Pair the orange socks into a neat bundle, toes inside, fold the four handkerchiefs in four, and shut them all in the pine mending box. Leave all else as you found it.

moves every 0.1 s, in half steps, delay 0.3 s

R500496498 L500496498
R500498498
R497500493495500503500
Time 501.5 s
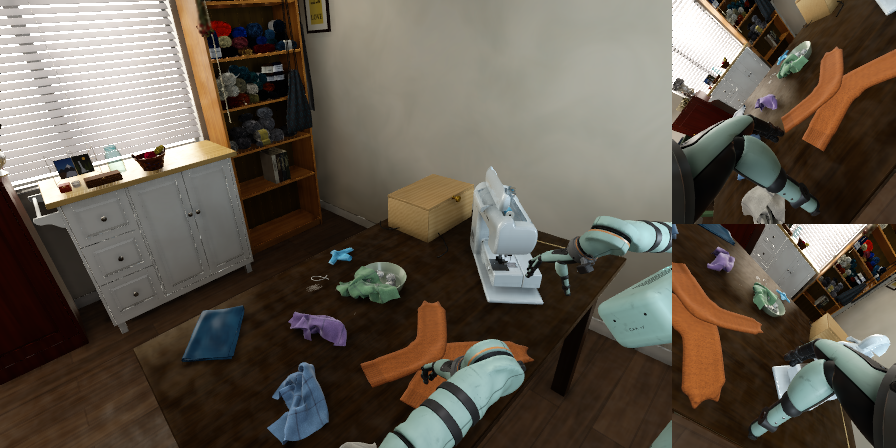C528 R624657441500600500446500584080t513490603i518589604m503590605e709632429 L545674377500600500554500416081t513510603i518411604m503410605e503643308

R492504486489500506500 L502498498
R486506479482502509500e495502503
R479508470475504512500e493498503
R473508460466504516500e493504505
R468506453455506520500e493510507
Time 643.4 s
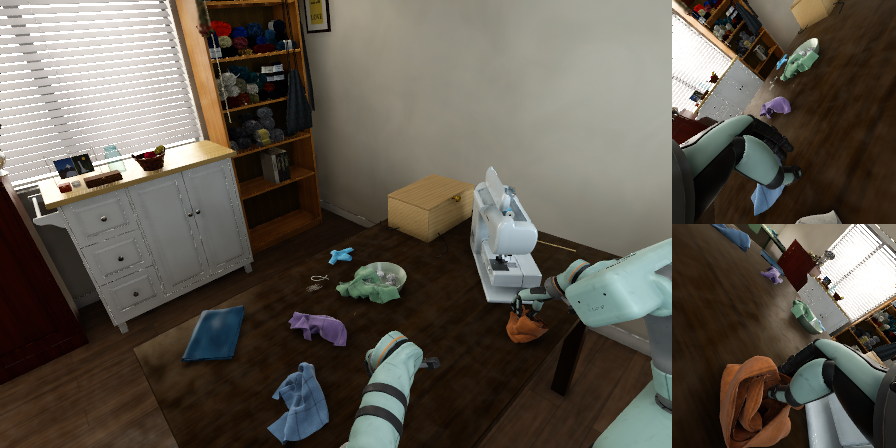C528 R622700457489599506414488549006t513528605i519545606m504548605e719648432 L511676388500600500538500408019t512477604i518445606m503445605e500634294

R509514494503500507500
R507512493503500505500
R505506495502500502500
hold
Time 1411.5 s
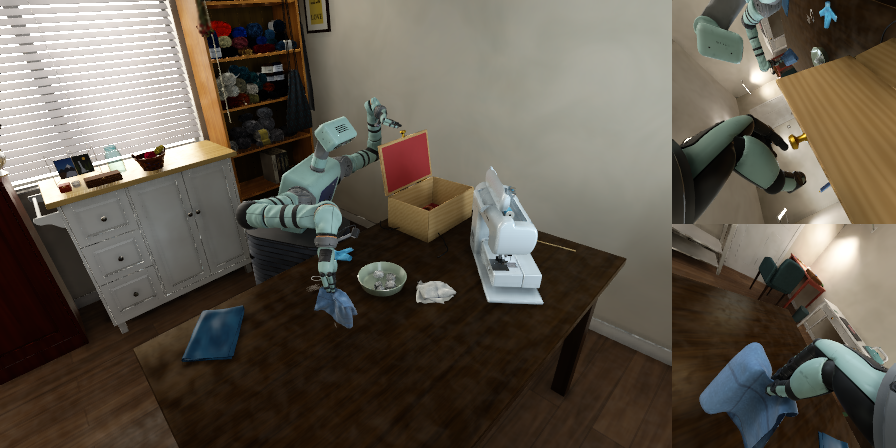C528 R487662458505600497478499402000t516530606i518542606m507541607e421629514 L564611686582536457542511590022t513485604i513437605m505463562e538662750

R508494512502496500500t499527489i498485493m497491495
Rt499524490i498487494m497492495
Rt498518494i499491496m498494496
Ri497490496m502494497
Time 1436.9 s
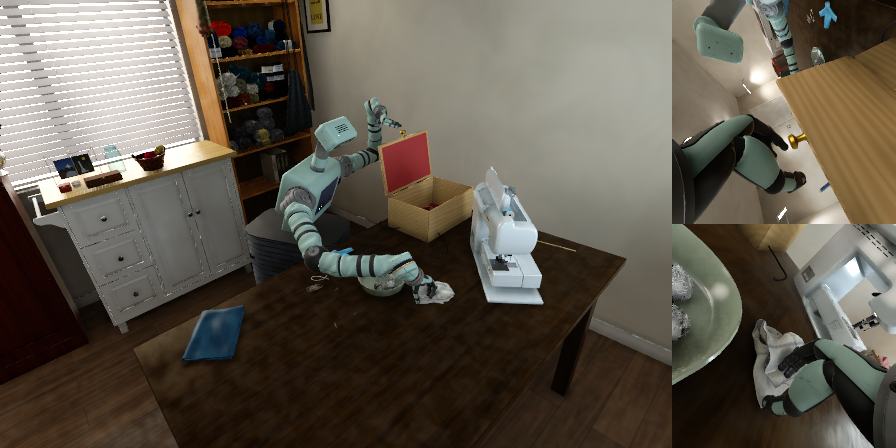C528 R558711497503600496584499554036t513516604i518565605m504564605e471672510 L565611686582536457542511590022t513485604i513437605m505463562e539662750

Rt500503500m500496500
Rt500503500i500495500m500496500
Rt500503500m500496500
Rt500504500i500495500m500496500
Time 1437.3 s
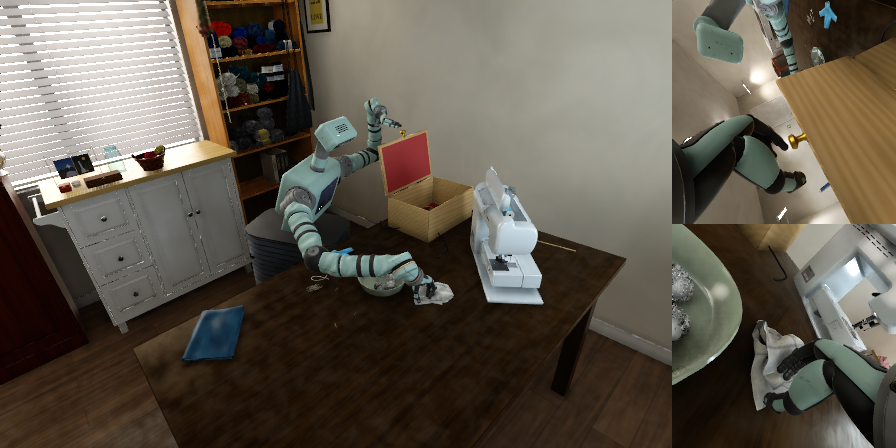C528 R558711497503600496584499554028t513519604i517561605m504560605e471672510 L564611686582536457542511590022t513485604i513437605m505463562e539662750

R496506497i500495500m500496500
Rt500504500i500495500m500495500
Ri500495500m500495500
R496504497t499504500i500494500m500495500
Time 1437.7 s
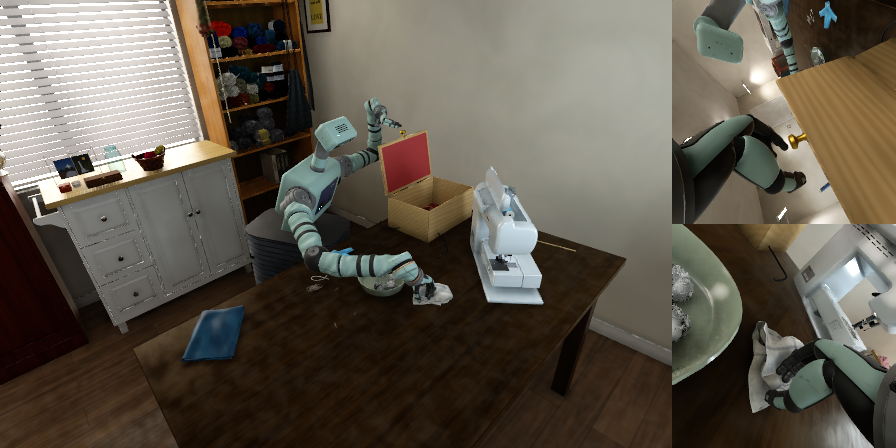C528 R558711497503600496584499554021t513523604i517558605m504555605e471672510 L564611686582536457542511590022t513485604i513437605m505463562e539662750

Rt499504500i500499500m500495500
R496506499t500505500m500495500
Rt500505500m500495500
Rt500506500m500495500
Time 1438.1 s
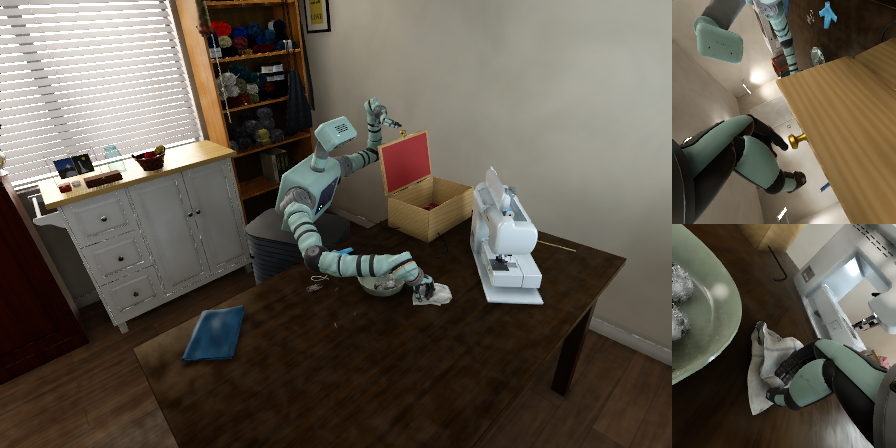C528 R558710497503600496584499554014t513526605i517554606m504550605e471672510 L564611686582536457542511590022t513485604i513437605m505463562e539662750

Rt500506500m500494500
R496504497t500506500m500499500
Rt500507499m500500499
R496506497t499508499
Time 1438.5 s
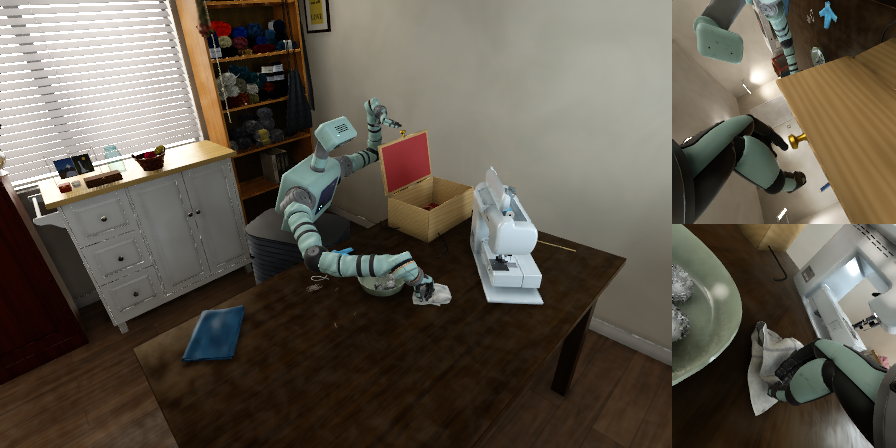C528 R558710497503600496584499554007t513530605i517554605m504546606e471672510 L564611686582536457542511590022t513485604i513437605m505463562e539662750

Rt499508499
Rt500510496i500494498m500496498
Rt502518491i500487496m500492497
Rt503526487i499482494m501488495
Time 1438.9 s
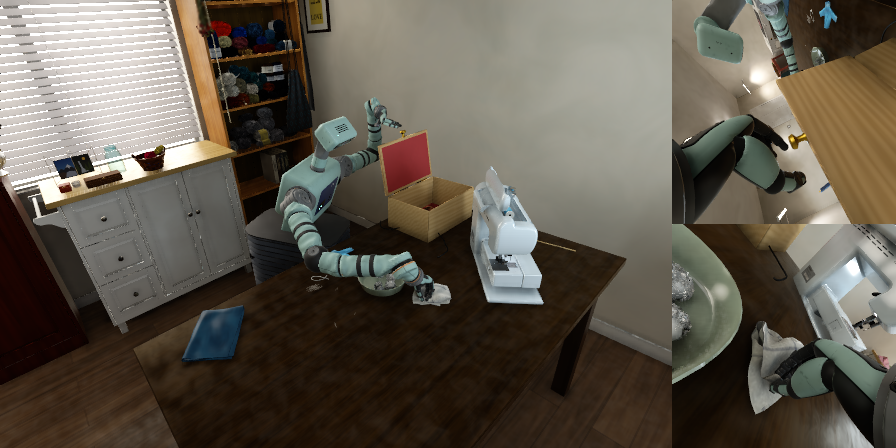C528 R558710497503600496584500554002t513535605i517555605m504546605e471672510 L564611686582536457543511590022t513485604i513437605m505463562e539662750

hold
hold
hold
hold
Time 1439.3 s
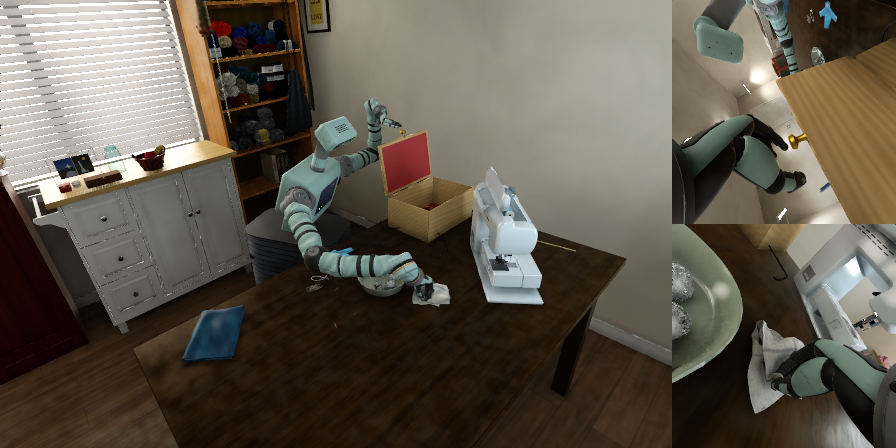C528 R558711497503600496584500554000t513539604i517550604m504544605e471672510 L564611686582536457543511590022t513485604i513437605m505463562e539662750

hold
hold
hold
R498506500
hold
hold
R498504500
hold
hold
hold
R498506500
hold
R498504500
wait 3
R498506500
hold
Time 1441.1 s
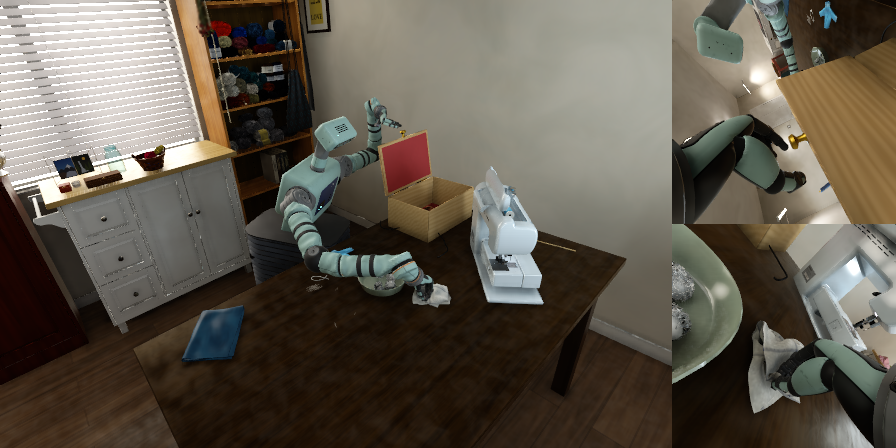C528 R558711497503600496584500554000t514539604i517550605m505544605e471672510 L564611686582536457543511590022t513485604i513437605m505463562e539662750

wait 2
R500486502
R502472502
R504462503
R503456505500502500500
R507452507500506500500
R511448508502510500500
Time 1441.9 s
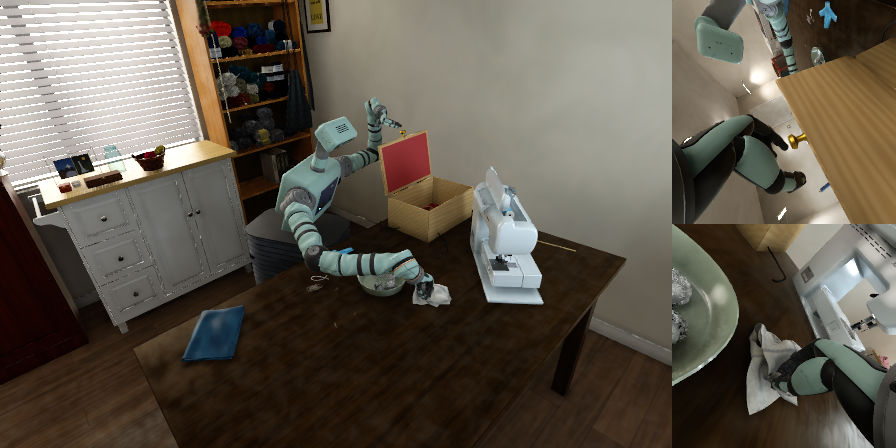C528 R559708497503600496584500554000t514539604i516550605m505543605e471671509 L565611685582537457542511590022t513485604i513437605m505463562e539662750

R513446509502512500500
R515446507500514500500
R517444507500514500500
R517444507502514500500
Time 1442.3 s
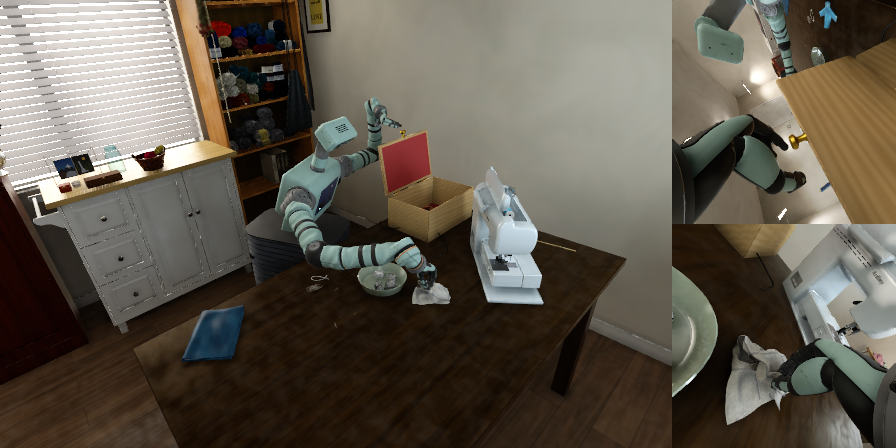C528 R561698498502600496586500550000t514539604i516550605m505543605e473666509 L564611686582536457542511590022t513485604i513437605m505463562e538662750

R515448507502516500500
R511450506502518500500
R509452506502518500500
R509454506502518500500
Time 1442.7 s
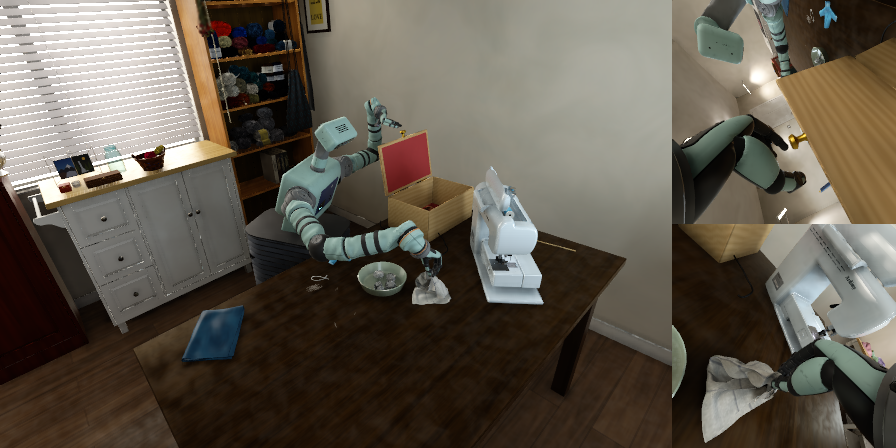C528 R565686499501600497591500541000t514539604i516550605m505543605e476660509 L564611686582536457542511590022t513485604i513437605m505463562e538662750

R509456504502518500500
R509458504502518500500
R507462503502516498500
R506468503500514498500
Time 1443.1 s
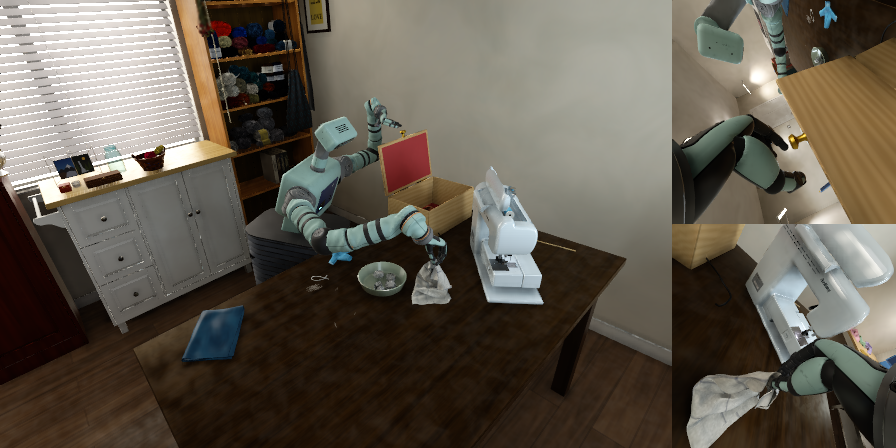C528 R568676501500600498596501528000t514539604i516550605m505542605e479655510 L564611686582536457542511590022t513485604i513437605m505463562e538662750

R504470503500514500500
R502474502502512500500
R500484502
R500494502500502500500
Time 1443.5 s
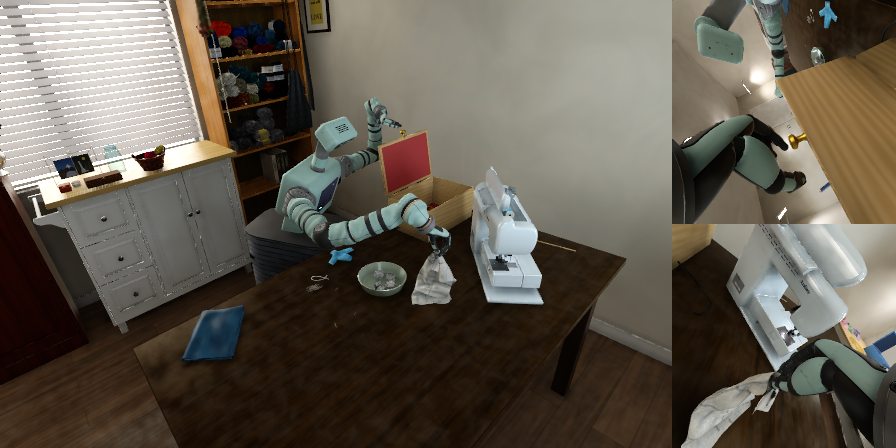C528 R570668501500600499599500515000t514539604i516550605m505542605e481651511 L565611686582536457542511590022t513485604i513437605m505463562e538662750

hold
hold
hold
R496496499
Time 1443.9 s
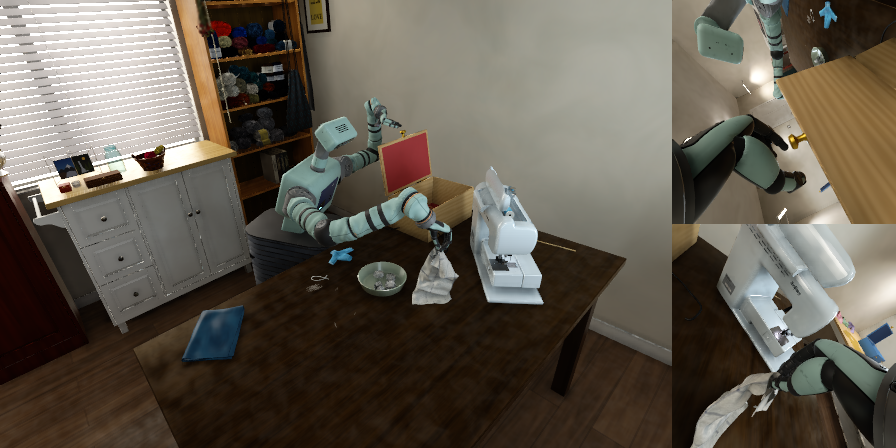C528 R571665502500600500600500510000t514539604i516550605m505542605e482649511 L564611686582536457542511590022t513485604i513437605m505463562e538662750

hold
R496496499
hold
hold
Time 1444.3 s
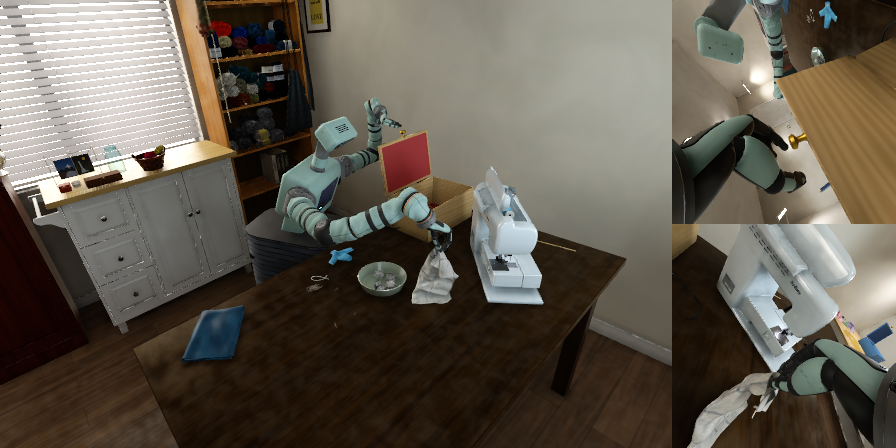C528 R570665501500600500600500510000t514539604i516550605m505542605e482649511 L564611686582536457542511590022t513485604i513437605m505463562e538662750

hold
R491482494500502500500
R484466487500506500500
R483458484500508500500
R481458482500508500500
R478458477500510500500
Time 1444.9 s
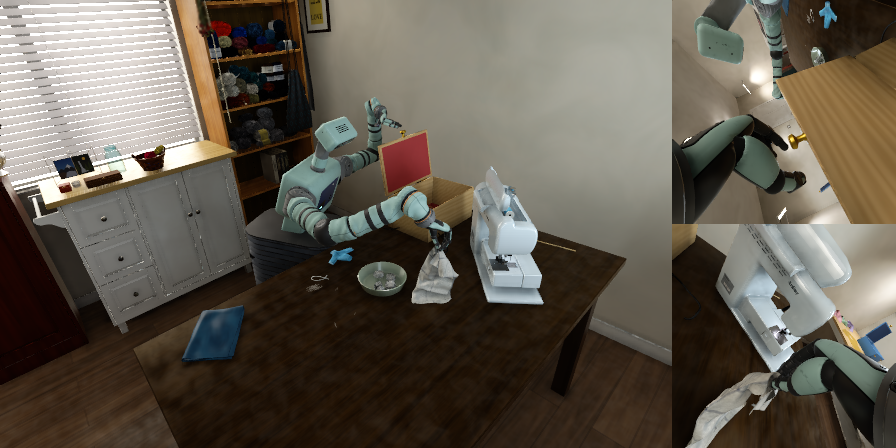C528 R569663500499600500600501508000t514539604i516550605m505542605e481648511 L565611686582537457542511590022t513485604i513437605m505463562e538662750

R474460475500510500500
R473462472500510500500
R469464470500510500500
R466466467498508500500
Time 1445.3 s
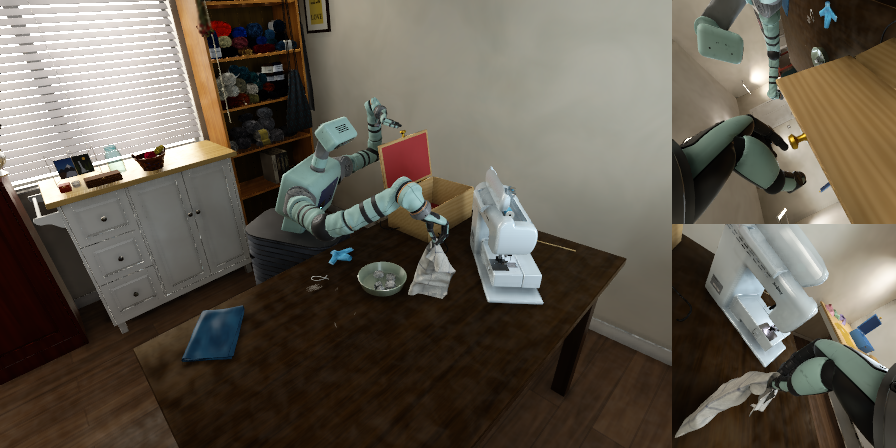C528 R565654496499600500600501501000t514539604i516550605m505542605e480643511 L565611686582536457542511590022t513485604i513437605m505463562e538662750

R463468462498508500500
R461470460500508500500
R457470459500510500500
R455474457500510500500
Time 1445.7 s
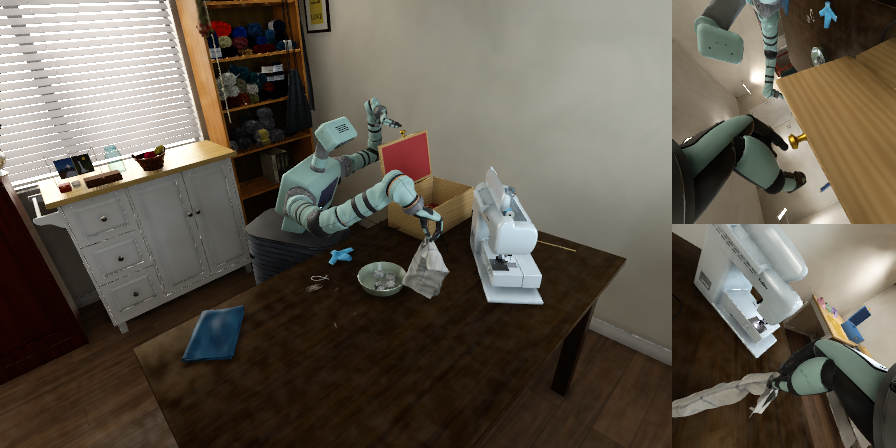C528 R558647488500600500600500495000t514539604i516550605m505542605e477639511 L565611686582536457543511590022t513485604i513437605m505463562e538662750

R453480456500508500500
R453484456500508500500
R455490457498508500500
R457494459498508500500
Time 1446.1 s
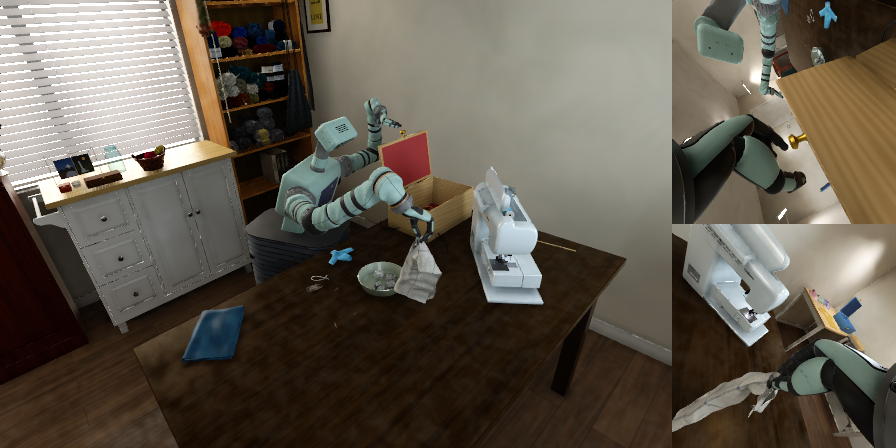C528 R549641479500600500599500488000t514539604i516550605m505542605e473636510 L564611686582536457543511590022t513485604i513437605m505463562e539662750

R459496461500508500500
R460498464500506500500
R460500466500506502500
R461500468500506502500
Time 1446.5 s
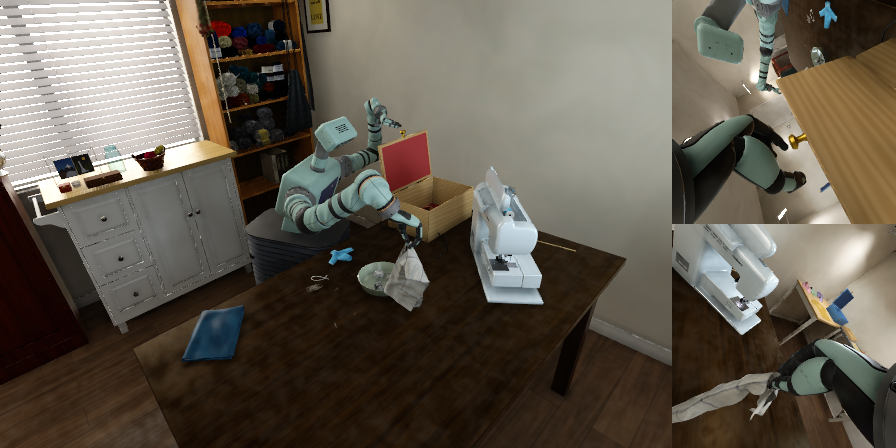C528 R540640469500600500598500482000t514539604i516550605m505542605e468635509 L564611686582536457543511590022t513485604i513437605m505463562e539662750

R465500471500506500500
R467500473
R470502476498504500500
R482500486
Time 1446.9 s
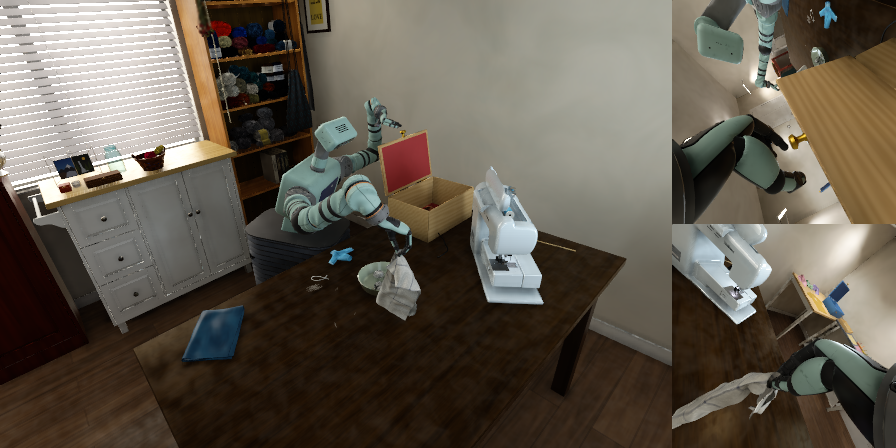C528 R531640461499600500597501477000t514539604i516550605m505542605e465634508 L564611686582536457543511590022t513485604i513437605m505463562e539662750

hold
hold
hold
hold
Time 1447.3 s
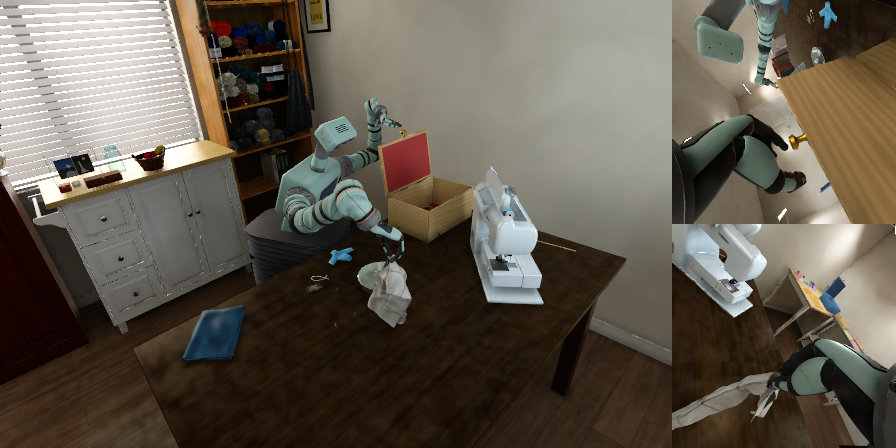C528 R527641457500600500597500475000t514539604i516550605m505542605e463634508 L564611685582536457543511590022t513485604i513437605m505463562e539662750

hold
R499498504
hold
hold
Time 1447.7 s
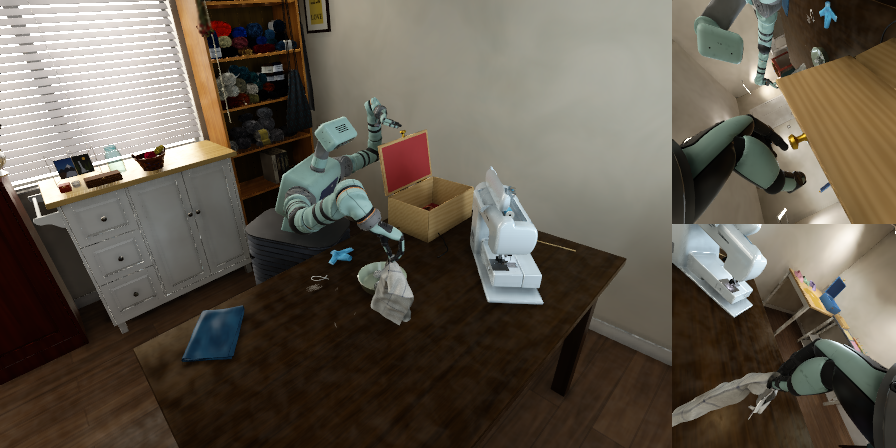C528 R527641457500600500597500475000t514539604i516550605m505542605e463634508 L564611686582536457543511590022t513485604i513437605m505463562e539662750

R497496504
hold
hold
hold
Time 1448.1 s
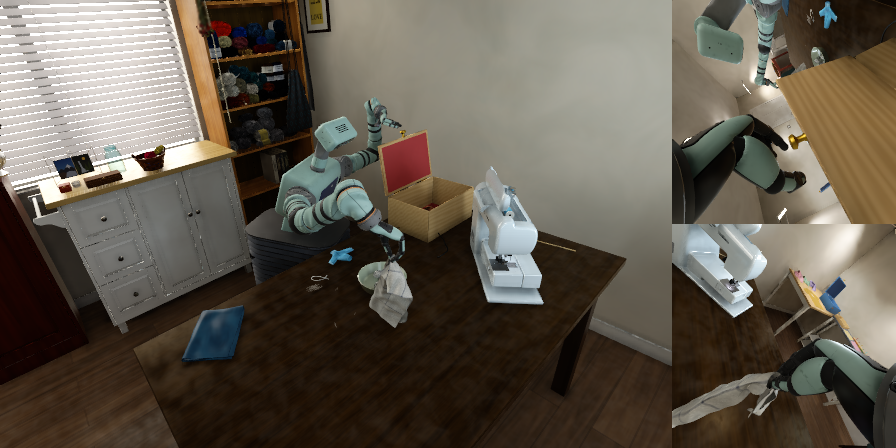C528 R527641457500600500597500475000t514539604i516550605m505542605e463634508 L564611686582536457542511590022t513485604i513437605m505463562e539662750

hold
hold
hold
hold
